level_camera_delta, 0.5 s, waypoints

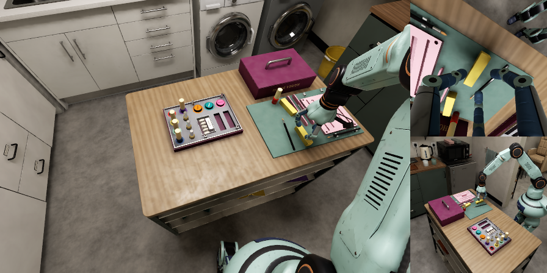R 402 629 418, 0 100 0, -96 0 -28, 50, tips 0 -33 147, 28 17 147, -29 17 146. Base. Head 7 59. Camera 700, 0 85 52, 100 0 0

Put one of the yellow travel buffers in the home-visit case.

R500535500500500500501t500500500i500500500m501500500 B500500500
